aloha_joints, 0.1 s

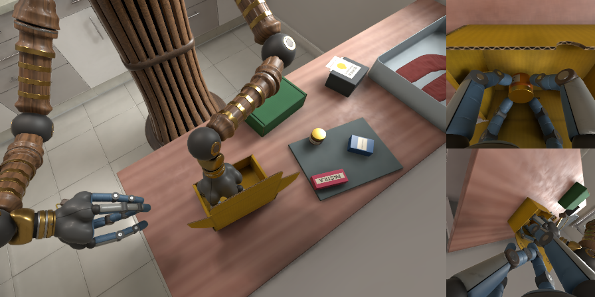R joints 54 46 -51 90 86 -99 -62, 718 -276 955, 9 74 -67, 8 66 74, 0, tips 0 27 160, 32 5 190, -1 35 190, -32 4 189. L joints 17 58 -77 87 38 -90 18, 779 -30 823, 34 1 -94, -69 68 -24, 54, tips 0 37 178, 37 0 178, 0 -37 178, -37 1 178. Torso joints 304. Base. Camera 960 -72 1575, -44 14 -89, 43 90 -8
[0.305, 1.004, -1.340, 1.511, 0.669, -1.572, 0.312, 0.28, 0.000, 0.037, 0.178, 0.037, 0.000, 0.178, 0.000, -0.037, 0.178, -0.037, 0.001, 0.178, 0.943, 0.803, -0.882, 1.567, 1.495, -1.728, -1.079, 0.00, 0.000, 0.027, 0.160, 0.032, 0.005, 0.190, -0.001, 0.035, 0.190, -0.032, 0.004, 0.189, 0.304, 0.000, 0.000, 0.000]

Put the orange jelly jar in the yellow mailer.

[0.304, 1.013, -1.329, 1.521, 0.678, -1.589, 0.312, 0.28, 0.000, 0.037, 0.178, 0.036, 0.000, 0.178, 0.000, -0.036, 0.178, -0.038, 0.001, 0.178, 0.943, 0.803, -0.882, 1.567, 1.495, -1.728, -1.078, 0.00, 0.000, 0.028, 0.159, 0.032, 0.005, 0.190, -0.001, 0.033, 0.189, -0.033, 0.004, 0.189, 0.304, 0.000, 0.000, 0.000]
